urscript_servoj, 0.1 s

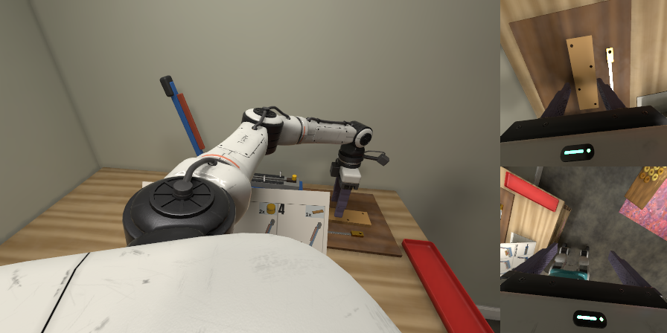R joints 127 15 -85 68 -60 115 -118, 435 -72 460, 0 0 -100, 0 -100 0, 128. L joints 81 67 -94 58 93 -78 149, 474 588 59, 0 0 -100, -36 -93 0, 66. Torso joints 395. Base. Head 80 32. Camera 87 88 566, 15 83 -53, 98 -18 0
servoj([2.2124, 0.2547, -1.4830, 1.1880, -1.0450, 2.0053, -2.0609]) # right
rq_move(0) # right
servoj([1.4183, 1.1712, -1.6325, 1.0072, 1.6285, -1.3671, 2.6057]) # left
rq_move(124) # left
set_torso([0.395])
set_base([0.000, 0.000, 0.0000])
set_head([1.3888, 0.5597])

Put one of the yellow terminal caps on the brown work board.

servoj([1.4730, 1.2721, -1.6030, 1.0537, 1.6069, -1.4466, 2.5535]) # left
rq_move(192) # left
set_base([0.000, 0.000, -0.0001])
